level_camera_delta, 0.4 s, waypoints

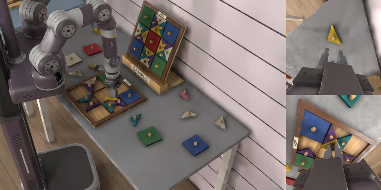R -132 1311 1373, 0 100 0, -26 0 -97, 13. L -276 1314 1988, 0 100 -1, 100 0 -8, 32. Base. Camera 1389, 1 69 72, 100 -1 0

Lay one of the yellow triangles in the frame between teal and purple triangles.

R486522504501512500487 L500522530501495500500 B500500500
